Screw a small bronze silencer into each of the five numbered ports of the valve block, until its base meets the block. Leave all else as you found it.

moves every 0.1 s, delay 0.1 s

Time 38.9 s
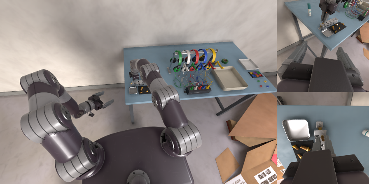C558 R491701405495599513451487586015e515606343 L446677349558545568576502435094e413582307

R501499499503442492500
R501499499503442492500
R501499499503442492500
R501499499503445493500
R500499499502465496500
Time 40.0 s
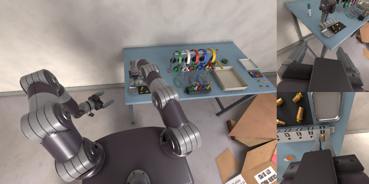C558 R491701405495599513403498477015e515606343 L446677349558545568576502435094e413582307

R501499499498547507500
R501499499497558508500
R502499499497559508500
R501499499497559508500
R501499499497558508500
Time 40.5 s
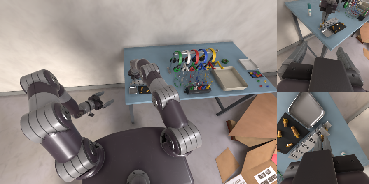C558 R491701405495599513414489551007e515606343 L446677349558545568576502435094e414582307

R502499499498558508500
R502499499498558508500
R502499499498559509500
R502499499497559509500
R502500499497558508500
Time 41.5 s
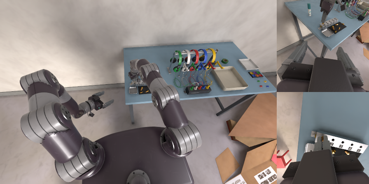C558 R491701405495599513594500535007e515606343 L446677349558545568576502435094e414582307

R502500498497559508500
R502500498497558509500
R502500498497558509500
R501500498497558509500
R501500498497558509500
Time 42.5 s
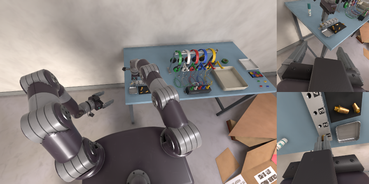C558 R491701405495599512489511401007e515606343 L446677349558545568576502435094e414582307

R502500499498559508500
R502500499498550507510
R501500499500511501508
R501499499502468495500
R500498499503446492500
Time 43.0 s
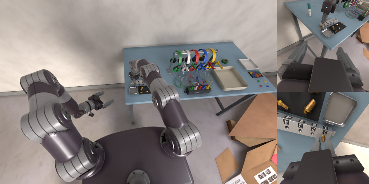C558 R491701405495599513426505433015e515606342 L446677349558545568576502435094e413582306

R501498499503442492500
R501499499503442492500
R501499499503442492500
R500499499503441492500
R501499499503441492500
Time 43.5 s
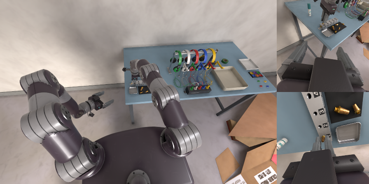C558 R491701405496599513511514402015e515606342 L446677349558545568576502435094e413582307

R501499499502442492500
R501499499502442492500
R501499499503442492500
R501499499503442492500
R501499499503442492500
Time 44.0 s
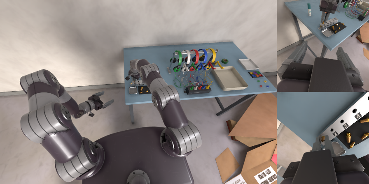C558 R491701405495599513596508474015e515606342 L446677349558545568576502435094e413582306

R500499499503442492500
R501499499503441492500
R501499499503442492500
R501499498503442492500
R501499498503442492500
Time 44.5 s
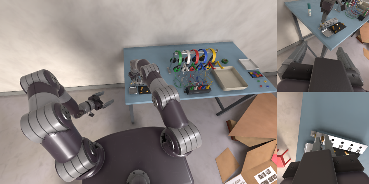C558 R491701405495599513577496564015e515606343 L446677349558545568576502435094e413582307

R501499499503442492500
R501499499503442492500
R501499499503442492500
R500499499503441492500
R500499499504442492500
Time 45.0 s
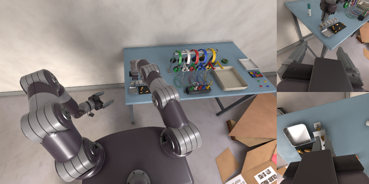C558 R491701405495599513481487597015e515606343 L446677349558545568576502435094e413582307

R501499499504442492500
R501498499503442492500
R501499499503441492500
R501499499503442492500
R501499499503445492500
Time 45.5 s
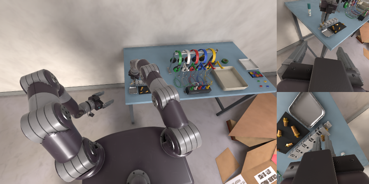C558 R491701405495599513402493519015e515606343 L446677349558545568576502435094e413582307

R500499499502465495500
R501499499501487499500
hold
hold
R500499499499524503485
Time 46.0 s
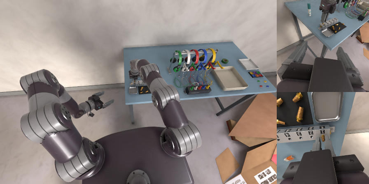C558 R491701405495599513403498478015e515606342 L446677349558545568576502435094e413582307

R500499499498547506500
R501499499497557508500
R502499499497558509500
R502499499497559509500
R502499499497559508500
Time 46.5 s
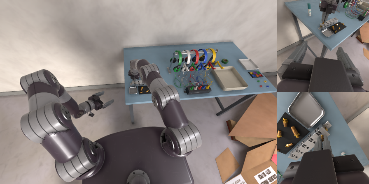C558 R491701405495599513414489550007e515606342 L446677349558545568576502435094e414582307

R502499499497558508500
R502499499498558508500
R502499499498558508500
R502500499498559508500
R502500499497559509500
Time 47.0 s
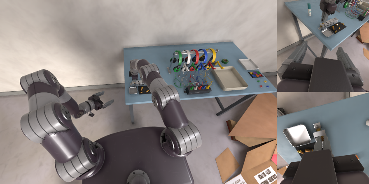C558 R491701405496599513504487599007e515606342 L446677349558545568576502435094e414582306

R502500499497558508500
R502500498497558508500
R502500498497558508500
R502500498497558508500
R502500498497559508500
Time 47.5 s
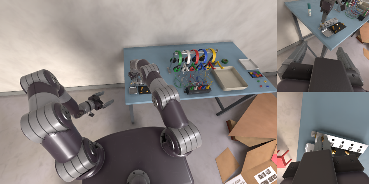C558 R491701405495599513589498545007e515606342 L446677349558545568576502435094e414582307

R502500498497558508500
R502500498497558509500
R502500498497558509500
R501500498497558509500
R501500498497559509500
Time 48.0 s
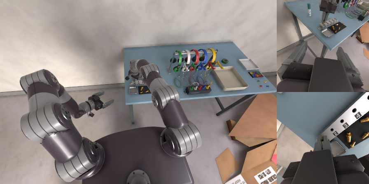C558 R491701405496599513582511444007e515606342 L446677349558545568576502435094e414582306

R501500498497558509500
R501500499497558509500
R501500499497559508500
R502500499498558508500
R502500499498558508500
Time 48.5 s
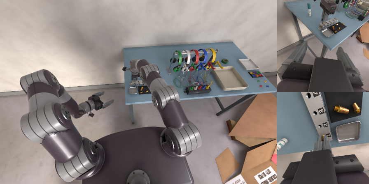C558 R491701405495599512488512401007e515607343 L446677349558545568576502435094e413582307

R501500499497559508500
R501500499497551507510
R501500499500511501508
R501500499502468495500
R501499499503446492500
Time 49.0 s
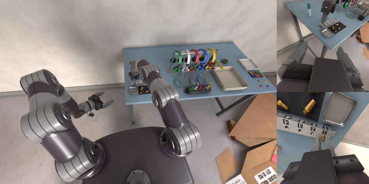C558 R491702405495599513420504440016e515607342 L446677349558545568576502435094e413582307

R501499499503441492500
R501499499503441492500
R501498499503441492500
R501498499503442493500
R500499499503442493500
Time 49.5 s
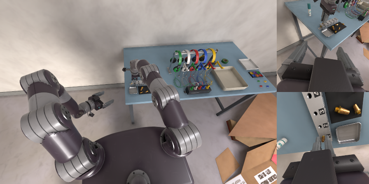C558 R491702405496599513512513402015e515607342 L446677349558545568576502435094e413582306

R501499499503442492500
R501499499503441491500
R501499499503441492500
R500499498503442492500
R501499499503442492500
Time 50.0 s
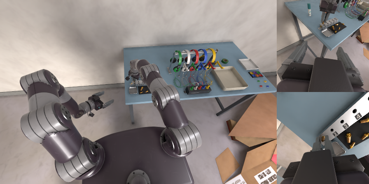C558 R491702405495599513596508473015e515606342 L446677349558545568576502435094e413582307

R501499499503441492500
R501499499503442492500
R501499499503442491500
R501499498503442491500
R501499499503441492500
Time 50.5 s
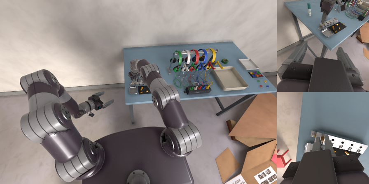C558 R491701405495599513577495563015e515606342 L446677349558545568576502435094e413582307

R501499499503441492500
R501499499503442492500
R500499499503442492500
R500499499503442492500
R501499499503441492500
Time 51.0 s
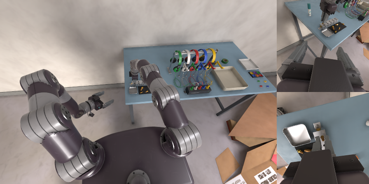C558 R491702405495599513471487595015e515607342 L446677349558545568576502435094e413582307

R501499499503442492500
R501499499504442492500
R501499499504442492500
R501498499503442492500
R501499499502446493500
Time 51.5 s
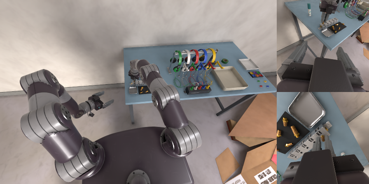C558 R491702405495599513402493519015e515606342 L446677349558545568576502435094e413582307

R501499499502465496500
R501499499501487498500
hold
hold
R500499499499524504485
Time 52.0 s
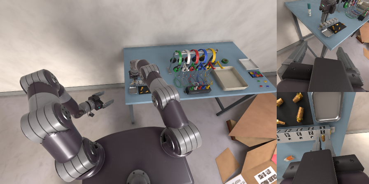C558 R491702405496599513403499478015e515607342 L446677349558545568576502435094e413582307

R500499499498547507500
R502499499497557508500
R502499499497558508500
R502499499497559508500
R502499499497559509500
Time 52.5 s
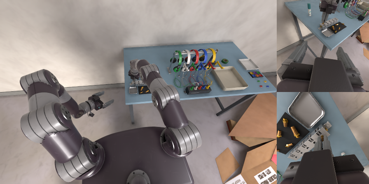C558 R491701405496599513420489559007e515607342 L446677349558545568576502435094e414582307

R502499499498558509500
R502500499498559508500
R502500499497558508500
R502500499497559508500
R502500499497558508500
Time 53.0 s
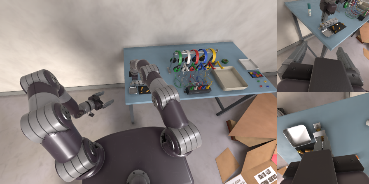C558 R491701405495599513504487599007e515607342 L446677349558545568576502435094e414582307

R502500498497558508500
R502500498497558508500
R502500498497558508500
R502500498497558508500
R502500498497559508500
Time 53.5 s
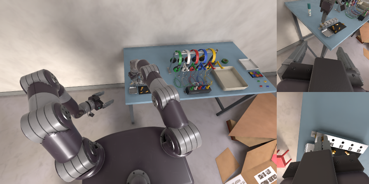C558 R491701405495599513589498545007e515607342 L446677349558545568576502435094e414582306

R502500498497558508500
R502500498497559509500
R502500498497559509500
R501500498497558509500
R501500498497558509500
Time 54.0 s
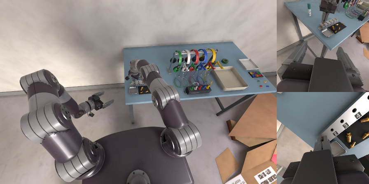C558 R491701405496599513582511443007e515607342 L446677349558545568576502435094e414582306

R501500498497559509500
R501500498497559509500
R501500499498558508500
R501500499498558508500
R501500499497559508500
